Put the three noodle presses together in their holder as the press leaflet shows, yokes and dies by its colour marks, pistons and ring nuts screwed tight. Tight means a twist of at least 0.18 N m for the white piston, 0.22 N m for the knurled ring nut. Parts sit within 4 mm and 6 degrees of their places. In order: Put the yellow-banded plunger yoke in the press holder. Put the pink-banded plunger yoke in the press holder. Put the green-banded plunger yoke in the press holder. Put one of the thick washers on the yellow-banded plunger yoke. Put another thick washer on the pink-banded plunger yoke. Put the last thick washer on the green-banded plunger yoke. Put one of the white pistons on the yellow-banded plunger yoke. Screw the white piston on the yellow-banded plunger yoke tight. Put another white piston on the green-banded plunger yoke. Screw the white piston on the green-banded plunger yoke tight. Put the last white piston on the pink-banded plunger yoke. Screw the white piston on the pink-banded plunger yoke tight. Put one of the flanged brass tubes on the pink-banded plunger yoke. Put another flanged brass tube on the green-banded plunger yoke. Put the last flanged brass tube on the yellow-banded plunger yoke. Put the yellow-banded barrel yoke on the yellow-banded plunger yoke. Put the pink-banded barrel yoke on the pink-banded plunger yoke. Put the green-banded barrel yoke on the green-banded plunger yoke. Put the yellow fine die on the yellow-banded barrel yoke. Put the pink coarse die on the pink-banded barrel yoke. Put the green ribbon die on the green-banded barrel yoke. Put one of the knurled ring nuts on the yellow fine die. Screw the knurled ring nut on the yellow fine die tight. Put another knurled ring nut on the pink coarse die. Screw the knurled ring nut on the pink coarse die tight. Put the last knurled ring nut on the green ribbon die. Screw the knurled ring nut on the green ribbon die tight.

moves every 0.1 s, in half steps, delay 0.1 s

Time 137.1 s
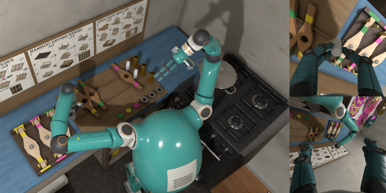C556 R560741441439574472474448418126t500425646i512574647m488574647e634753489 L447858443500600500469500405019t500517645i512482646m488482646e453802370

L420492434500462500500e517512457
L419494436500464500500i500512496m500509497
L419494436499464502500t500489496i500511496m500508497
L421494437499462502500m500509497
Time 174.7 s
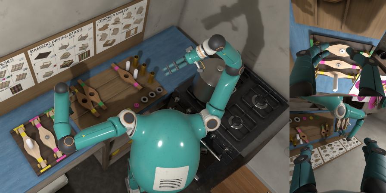C556 R574741448434574493449448431126t500425646i512574647m488574647e659753469 L439862450498600503574503433043t500530645i512471646m488471646e459813377

hold
L515500519500484500500 B500500500
L531500542500468500500
L544502561500454498500
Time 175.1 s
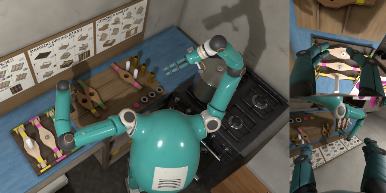C556 R574741448434575494448448432126t500425646i512574647m488574647e660753468 L441862453498600503577503436043t500530645i512471646m488471646e458812380

L553502572500444498500e474484562
L557502576500438498500e473484572
L559500578500436498500e477480579
L559500578500436498500e480480585
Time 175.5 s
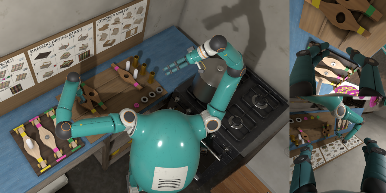C556 R574741448434575494448448432126t500425646i512574647m488574647e660753468 L452862469499600502596502471043t500530645i512471646m488471646e453808393

L559502580500436498500e484484587
L559502580502436498500
L559502578502436500500
L559500578500436500500
